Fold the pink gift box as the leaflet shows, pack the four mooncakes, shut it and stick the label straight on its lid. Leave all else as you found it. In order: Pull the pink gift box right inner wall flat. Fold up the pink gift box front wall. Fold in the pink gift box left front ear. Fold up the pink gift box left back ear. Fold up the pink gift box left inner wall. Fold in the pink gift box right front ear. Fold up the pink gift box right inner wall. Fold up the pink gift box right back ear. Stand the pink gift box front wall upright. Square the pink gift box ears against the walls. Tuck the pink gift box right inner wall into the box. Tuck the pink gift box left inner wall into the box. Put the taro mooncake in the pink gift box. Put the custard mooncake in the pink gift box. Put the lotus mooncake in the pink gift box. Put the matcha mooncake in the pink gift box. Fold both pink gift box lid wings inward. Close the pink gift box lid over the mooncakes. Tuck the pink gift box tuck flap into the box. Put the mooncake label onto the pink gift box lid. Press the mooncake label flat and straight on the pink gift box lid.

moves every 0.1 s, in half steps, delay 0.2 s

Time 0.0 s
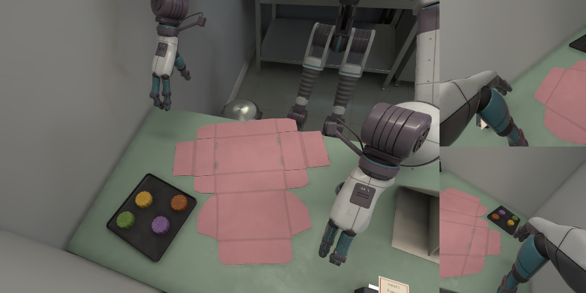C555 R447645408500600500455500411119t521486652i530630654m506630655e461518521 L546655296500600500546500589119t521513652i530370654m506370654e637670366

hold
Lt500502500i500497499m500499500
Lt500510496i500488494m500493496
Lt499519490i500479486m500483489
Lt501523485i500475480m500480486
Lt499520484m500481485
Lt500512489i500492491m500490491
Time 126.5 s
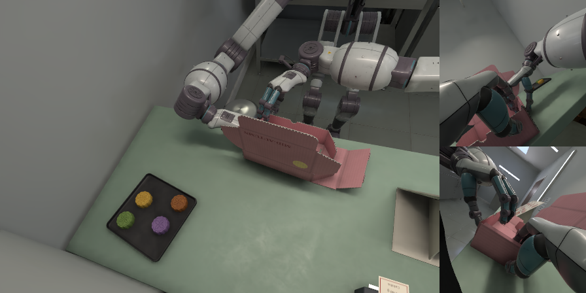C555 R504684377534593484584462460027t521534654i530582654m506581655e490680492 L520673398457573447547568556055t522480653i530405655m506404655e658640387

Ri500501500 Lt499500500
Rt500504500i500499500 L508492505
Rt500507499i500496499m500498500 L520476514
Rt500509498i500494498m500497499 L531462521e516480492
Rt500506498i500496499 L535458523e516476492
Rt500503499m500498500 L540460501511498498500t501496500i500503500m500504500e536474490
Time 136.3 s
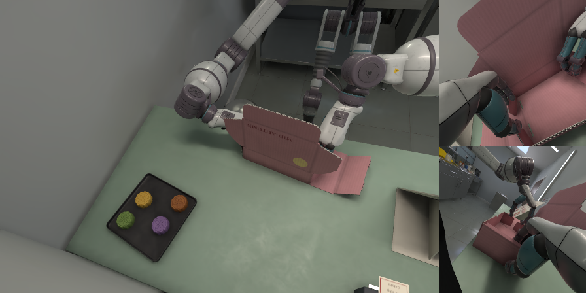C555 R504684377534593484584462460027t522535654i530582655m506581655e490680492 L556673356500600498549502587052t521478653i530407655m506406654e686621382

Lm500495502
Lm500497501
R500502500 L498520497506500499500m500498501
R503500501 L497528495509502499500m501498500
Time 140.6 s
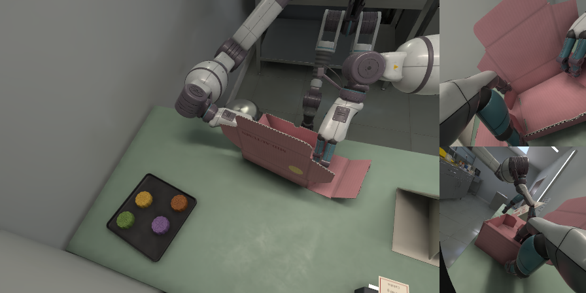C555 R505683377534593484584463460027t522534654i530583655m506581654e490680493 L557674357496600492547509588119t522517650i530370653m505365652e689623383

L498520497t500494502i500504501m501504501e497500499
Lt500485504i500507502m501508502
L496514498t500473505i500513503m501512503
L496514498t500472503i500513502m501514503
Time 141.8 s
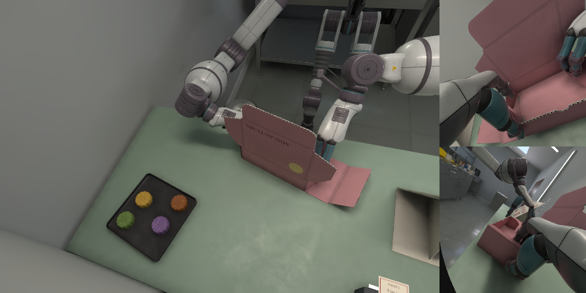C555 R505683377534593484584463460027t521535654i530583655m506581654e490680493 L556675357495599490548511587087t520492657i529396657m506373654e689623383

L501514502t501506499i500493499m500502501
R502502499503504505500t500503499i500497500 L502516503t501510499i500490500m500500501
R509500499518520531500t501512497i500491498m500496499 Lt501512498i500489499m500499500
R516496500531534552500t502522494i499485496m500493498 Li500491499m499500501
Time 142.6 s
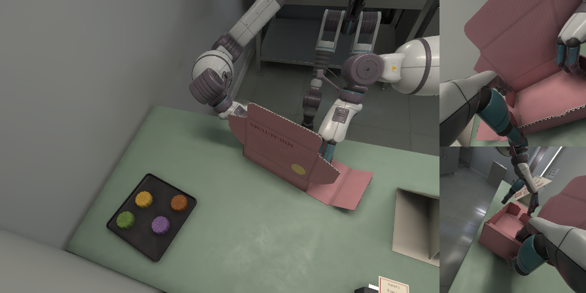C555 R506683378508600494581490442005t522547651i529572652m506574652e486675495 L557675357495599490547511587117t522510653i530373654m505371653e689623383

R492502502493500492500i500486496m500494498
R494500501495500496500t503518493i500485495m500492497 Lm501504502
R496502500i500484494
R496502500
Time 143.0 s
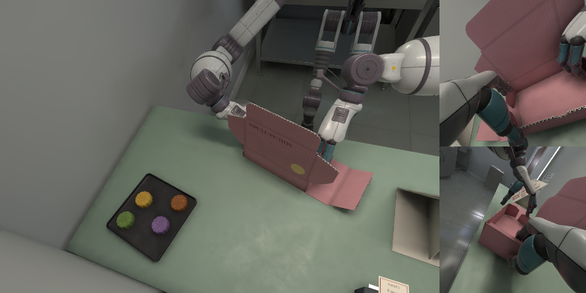C555 R505683379512599491580484442004t522550650i530574653m506574653e486677497 L557675357495599490547511587117t522510653i530373655m506372654e689623383

Lm500505501
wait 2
L497514495t500496500i500502500m500504500
Rt502518493m501491496 L495512491i500503500m500506500
L496512493
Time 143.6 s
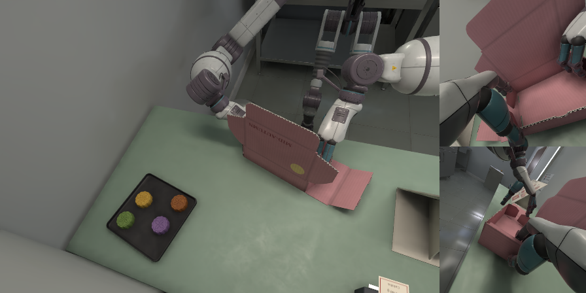C555 R505684379513599490580484442004t522549651i530573653m506573653e486678498 L556675357495599490547512587117t522510653i530373655m506372654e689623383

hold
hold
hold
Li500495498
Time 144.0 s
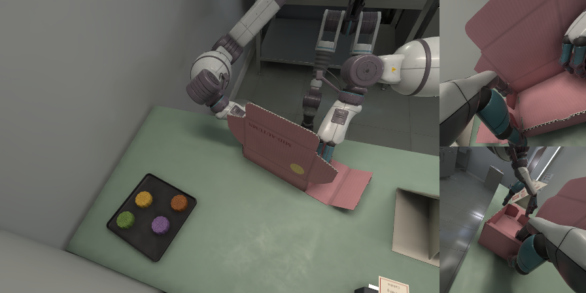C555 R505684379513599490580484442004t522549651i530573653m507573653e486678498 L556675356495599490547511587107t522506653i529382657m506376653e688623383

Li501493497
Lm499502502
Lm499503502
Rt502515494i499489496
Rt501511497i499492498m500492497 Li500495498
Rt501507498i500494499m500493497 Li500495498m499504502
Rt500505499i500495499m500494497 Li500495498
Rt500504499i500494498 Li500495498
Rt500503499i500495498m500495497 Li500493498m500503500
Rt500502499m500495498 Li500496498m500502500
Ri500496499m500496498 Lt500498500i500497498m500503500
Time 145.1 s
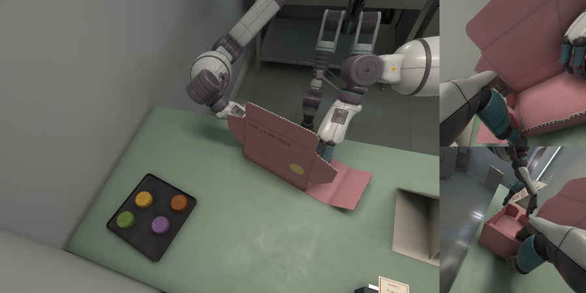C555 R505684379513599490580484442005t522548652i530574654m506573653e486678498 L556674356495599490548511587107t522506653i530380656m506377655e688623383

Rt500502499i500497499 L500512496t500496500m500505500
Rt500502500 L498512492i500496498
Rm500497499 Lt500499501
Rt500501500 Lt500495501i500492498m500502501
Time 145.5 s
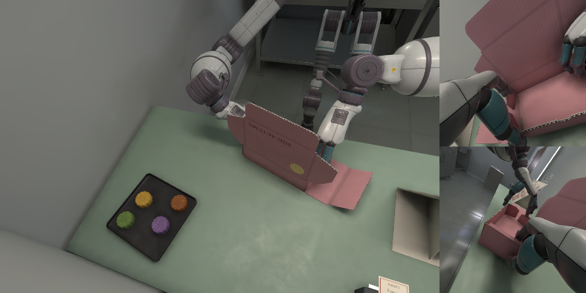C555 R505684379513599490580484442006t522547651i530574654m506573653e486678498 L556675356495599490548511587106t522506653i529381657m506378653e688623383

Lt500489502i500495499m500504502
Rt500502499m500496498 Lt500480502i500502501m500507502
L500512496t500471501i500512502m500510501
Lt500473500i500513503m500511501
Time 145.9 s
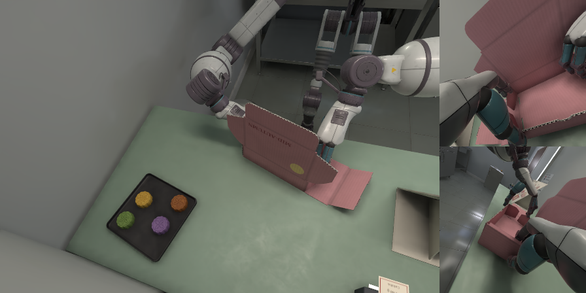C555 R505684379513599490580484442006t521547652i530574654m506574653e486678498 L555675355495599490548511587105t522503653i529377656m506379654e688623383

Rm500497499 Lt500486500i500507501m500507500
Lt500523499i500493497m499494500
Rm500499500 Lt500531498i501489496m499492500
Lt500523498i501492497
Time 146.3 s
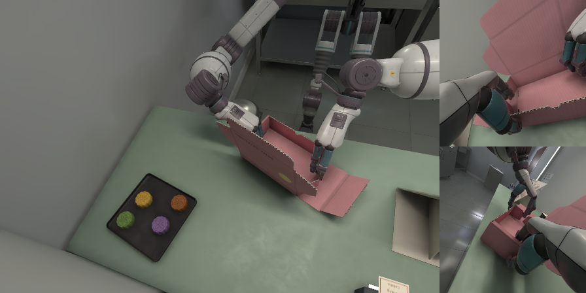C555 R504684379513599490580484442006t522546652i530574653m506571652e486678498 L555676355496600492548509588067t522478655i529391658m506389654e688624382

Lt500506499m500498500
hold
Rt500511497i499492498m500496498 Lt500498500
R498500501t501521493i499486496m500493497 L498500501
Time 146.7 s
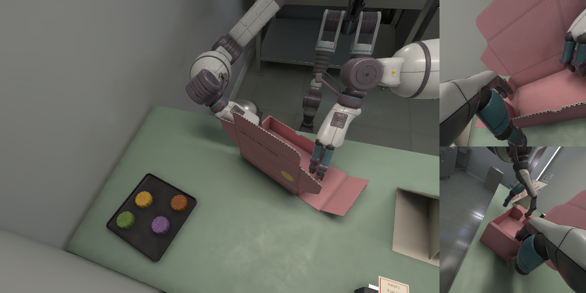C555 R505684379513599490580484442006t522546652i530574653m506571653e486678498 L555676355496600493548508588102t522504653i530382655m506381655e688624383

Rt502522492i499485495m500493497
Rt502522491i500484494m501492496 L499500498
Rt502522491m501491496
hold
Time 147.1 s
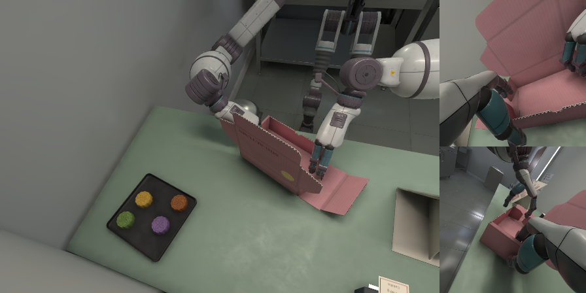C555 R504684379513599490580484442004t522548652i529573654m506571652e486678498 L555676355496600493548508588100t522503653i530382655m506381655e687624382

hold
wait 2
R502498503
R502496503
hold
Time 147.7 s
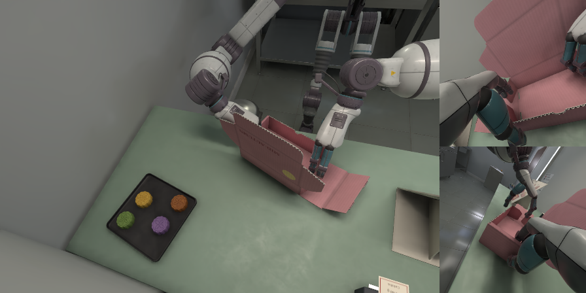C555 R504684379513599490580484442003t522548652i530572654m506571652e486678498 L555676355496600493548508588100t522503653i530382655m506381655e687624382

hold
hold
R500500500500504500500
R500500500501510502500
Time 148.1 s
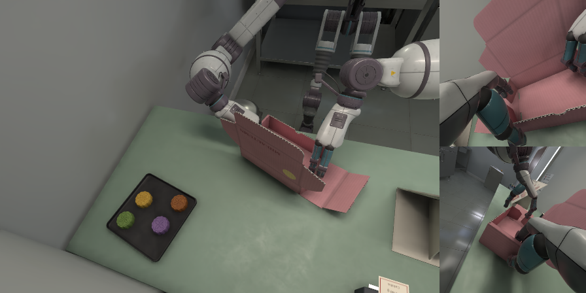C555 R505683379513599490580484442004t522548652i530572654m506571652e486678498 L555676355496600493547508588100t522503653i530382655m506381655e687624382

R500506500501512502500
R501512502501510502500
R501516502501508502500t501522491i499486495m500490495
R500516500501506502500
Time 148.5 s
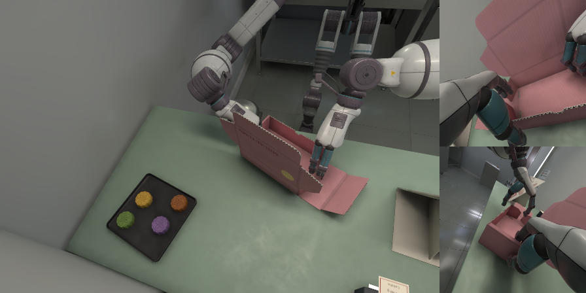C555 R505684379511599490576485437003t522548652i530572654m506571653e485678500 L555676355496600493547508588100t522503653i530382655m506381655e687624382

R498514501
R497518499502502499500
R497522499
R496524500
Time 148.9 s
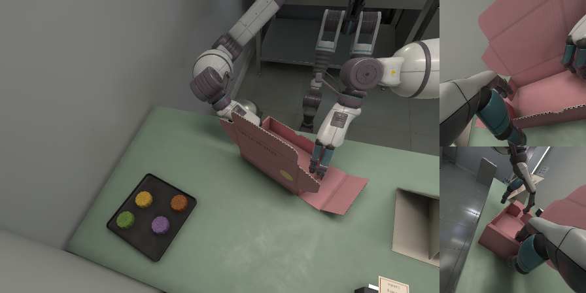C555 R505685380510599490574486434003t521548652i530571654m505571652e485679501 L555676355496600493547508588100t522503653i530382655m506381655e687624383

R496528500t504524490i500484494m501493498
R496530500
hold
hold
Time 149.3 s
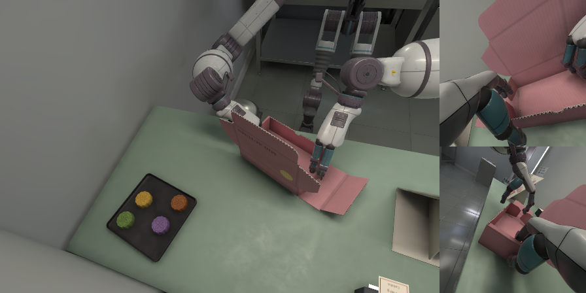C555 R505685380511599490574485434003t521549651i530572654m506572653e485679501 L555676355496600493547508588100t522503653i530382655m506381655e687624383

hold
L502486496500510500500t500503500i500496500m500497500
L507472491502518499500t500507500i500493500m500493500
L500474484503518498500t500509499m500491500
L486490480504514500500t500507499i500494499m500492500
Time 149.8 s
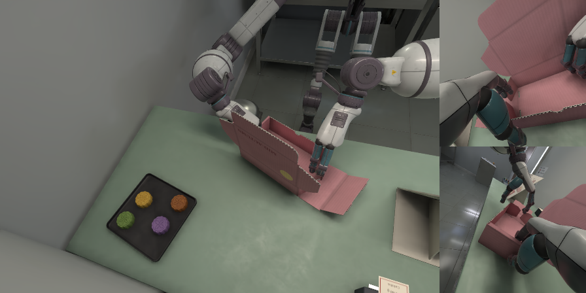C555 R504686380511599490573485434003t522550651i531573654m506573654e485679502 L556675355496600493550508586102t522503653i530381655m506380655e688623383

L478502478503512501500i500495499
L478502478502512499500
L479500477502512499500
L479502477502510499500e487492498
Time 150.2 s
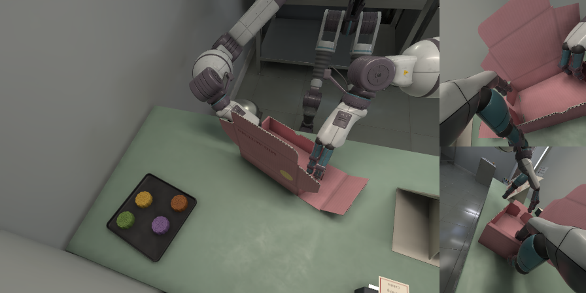C555 R504686380511599490573485434003t522550651i531573654m506573654e485679502 L554671352496600495559506580119t521513652i530371654m505370655e689622382

L486514485500506500500
L493522492
L498526497
L499530498502500499500t500499500i499500500m501502500
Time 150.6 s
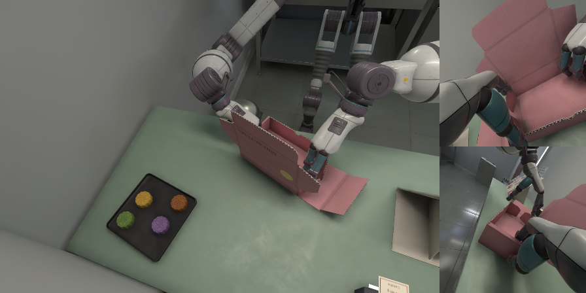C555 R504686380511599490573485434003t522550651i531573654m506573654e485679502 L551672349497600496565505576119t521513652i530372654m505370655e686621382

L499534498i500501500m501501500
L499536498t500493502i500505501m501504501
L501534497t500485503i500511502m501509502
L502532499t500486503
